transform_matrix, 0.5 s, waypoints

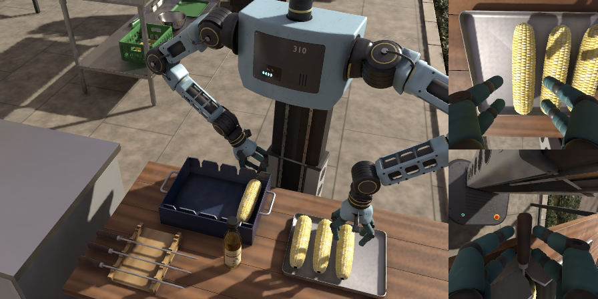R 43 -86 45, -14 56 -82, -19 79 58, 23, tips 18 -19 131, 19 20 131, -19 19 131, -19 -19 131. L 237 284 104, 1 0 -100, 21 -98 0, 52, tips 19 34 131, 19 -34 131, -19 -34 131, -19 34 131. Base. Camera 1095 347 1068, -68 -37 -64, -48 88 -1
right matrix: -0.972 -0.187 -0.142 0.043 -0.235 0.794 0.561 -0.086 0.008 0.579 -0.816 0.045; gripper: 0.023; thumb: 0.018 -0.019 0.131; index: 0.019 0.020 0.131; middle: -0.019 0.019 0.131; ring: -0.019 -0.019 0.131
left matrix: 0.978 0.208 0.010 0.237 0.208 -0.978 0.002 0.284 0.010 0.000 -1.000 0.104; gripper: 0.052; thumb: 0.019 0.034 0.131; index: 0.019 -0.034 0.131; middle: -0.019 -0.034 0.131; ring: -0.019 0.034 0.131
base: 0.000 0.000 0.000

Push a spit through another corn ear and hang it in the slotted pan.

right matrix: -0.956 -0.242 -0.165 0.069 -0.293 0.795 0.532 -0.118 0.003 0.557 -0.831 0.107; gripper: 0.031; thumb: 0.018 -0.024 0.131; index: 0.019 0.024 0.131; middle: -0.019 0.024 0.131; ring: -0.019 -0.024 0.131
left matrix: 0.978 0.208 0.009 0.237 0.208 -0.978 0.003 0.284 0.010 -0.001 -1.000 0.104; index: 0.019 -0.035 0.131
